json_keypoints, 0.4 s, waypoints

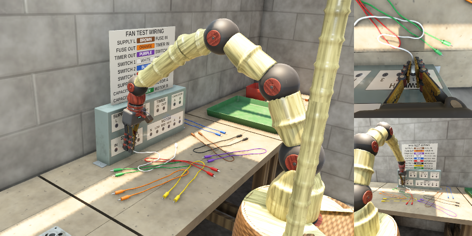R 722 7 72, 14 0 -99, -3 100 0, 11. Base. Camera -177 928 681, 55 -76 -35, -80 -60 4
{"arm": {"points": [704.9, 6.5, 190.7, 722.7, -8.2, 71.9, 721.8, 22.3, 72.0]}, "base": [0.0, 0.0, 0.000]}

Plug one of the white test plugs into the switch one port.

{"arm": {"points": [712.7, 6.4, 195.7, 734.2, -2.9, 77.5, 733.6, 17.6, 77.6]}, "base": [0.1, 0.0, 0.000]}
